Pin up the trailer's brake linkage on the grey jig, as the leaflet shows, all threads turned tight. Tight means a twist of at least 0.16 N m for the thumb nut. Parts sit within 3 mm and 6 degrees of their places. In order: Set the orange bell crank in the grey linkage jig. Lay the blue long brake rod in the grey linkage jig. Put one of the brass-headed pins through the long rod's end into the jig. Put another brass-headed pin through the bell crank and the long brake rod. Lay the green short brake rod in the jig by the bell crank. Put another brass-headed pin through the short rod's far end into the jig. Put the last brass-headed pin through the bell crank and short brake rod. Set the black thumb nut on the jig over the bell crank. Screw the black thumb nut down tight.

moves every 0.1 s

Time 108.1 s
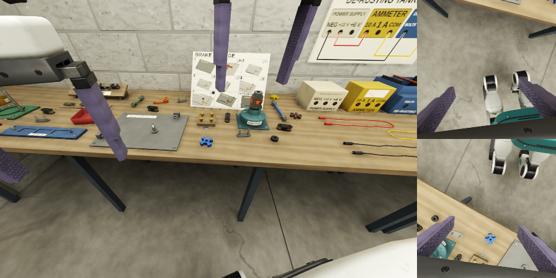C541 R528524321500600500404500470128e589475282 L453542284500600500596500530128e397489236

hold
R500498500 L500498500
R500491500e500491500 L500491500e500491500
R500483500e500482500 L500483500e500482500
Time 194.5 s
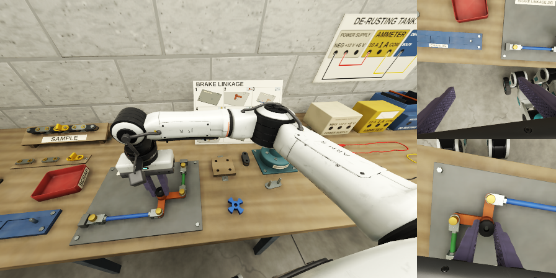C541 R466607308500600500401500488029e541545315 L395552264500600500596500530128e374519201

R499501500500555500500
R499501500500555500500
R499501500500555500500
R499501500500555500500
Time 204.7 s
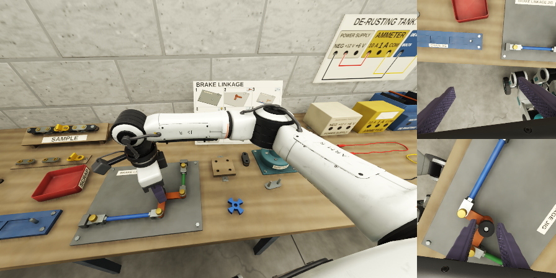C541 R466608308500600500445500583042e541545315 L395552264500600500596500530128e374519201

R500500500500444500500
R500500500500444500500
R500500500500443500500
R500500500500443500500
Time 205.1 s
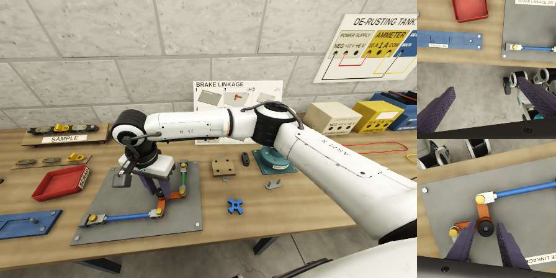C541 R466608308500600500401500513042e541543315 L395552264500600500596500530128e374519201

R500500500500448500460
R500500500500467500460
R500500500500488499460
hold
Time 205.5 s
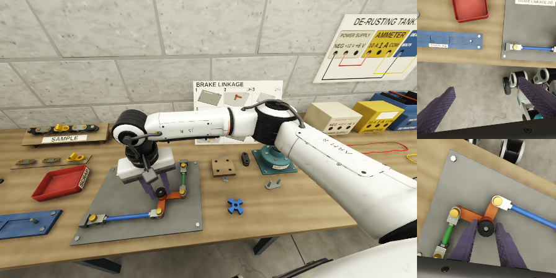C541 R466609308500600500407500463029e541543315 L395552264500600500596500530128e374519201

R499500500500500500471
hold
R499500500500504500500
R499500500500524500500
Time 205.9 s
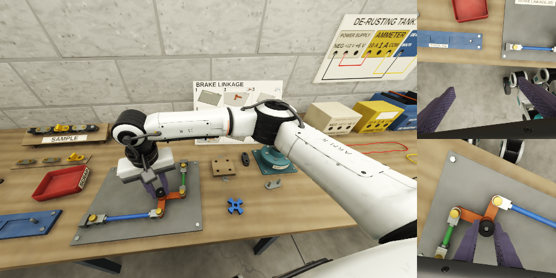C541 R466609308500600500405500469029e541543315 L395552264500600500596500530128e374519201

R499500500500546500500e499506499
R499500500500556500500
R499500500500557500500
R499500500500557500500
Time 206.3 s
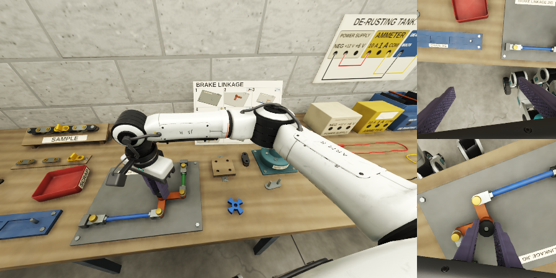C541 R466609308500600500412500548029e541545315 L395552264500600500596500530128e374519201

R499500500500558500500
R499500500500558500500
R499500500500557500500
R499500500500557500500
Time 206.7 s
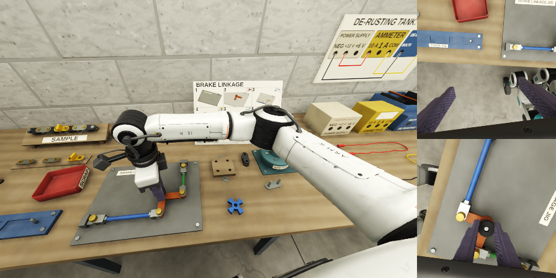C541 R466609308500600500478500598029e541546315 L395552264500600500596500530128e374519201

R499500500500558500500
R499500500500558500500
R499500500500557500500e501507499
R499500500500557500500
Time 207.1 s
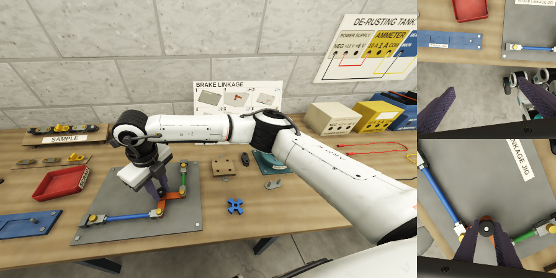C541 R466609308500600500560500580029e541548315 L395552264500600500596500530128e374519201

R499500500500558500500
R499500500500558500500
R499500500500557500500
R499500500500557500500e499509498
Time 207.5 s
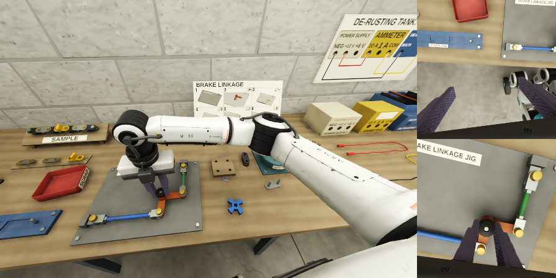C541 R466609308500600500598500518029e540550314 L395552264500600500596500530128e374519201

R499500500500557500500
R499500500500557500500
R499500500500558500500
R499500500500558500500
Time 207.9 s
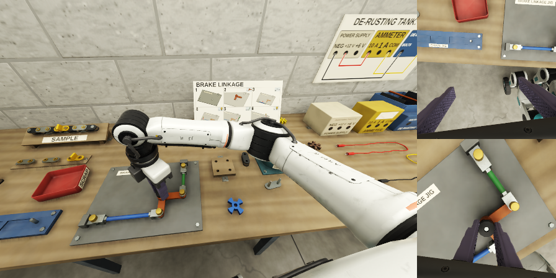C541 R466609308500600500578500437029e540554313 L395552264500600500596500530128e374519201

R499500500500553500513
R499500500500533500500
R499500500500512500500
hold
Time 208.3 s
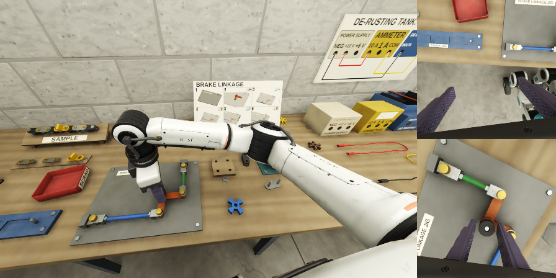C541 R466609308500600500537500407042e540556313 L395552264500600500596500530128e374519201

R500500500500497500500
R500500500500477500500
R500500500500456500500
R500500500500446500500
